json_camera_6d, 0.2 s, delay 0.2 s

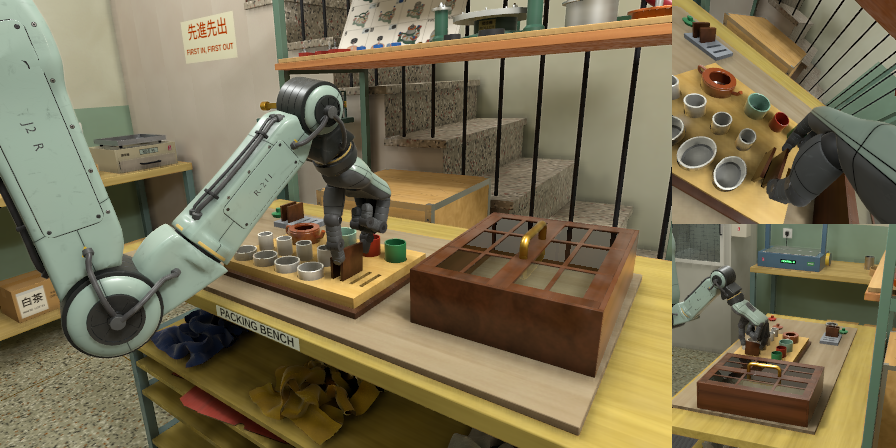R 28 40 765, 0 97 25, 63 -19 75, 32, tips 20 20 148, 19 90 150, 8 53 77, -13 51 68. Base. Camera 351, -5 -96 -29
{"arm": {"position": [0.028, 0.040, 0.765], "rotation": [-0.777, -0.159, 0.610, 0.630, -0.193, 0.752], "gripper": 0.032, "thumb": [0.020, 0.020, 0.148], "index": [0.019, 0.090, 0.150], "middle": [0.008, 0.053, 0.077], "ring": [-0.013, 0.051, 0.068]}, "base": [0.000, 0.000, 0.000]}

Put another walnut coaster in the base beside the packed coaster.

{"arm": {"position": [0.025, 0.045, 0.764], "rotation": [-0.777, -0.159, 0.609, 0.628, -0.257, 0.735], "gripper": 0.017, "thumb": [0.020, 0.029, 0.147], "index": [0.020, 0.082, 0.149], "middle": [0.008, 0.054, 0.076], "ring": [-0.013, 0.052, 0.068]}, "base": [0.000, 0.000, 0.000]}
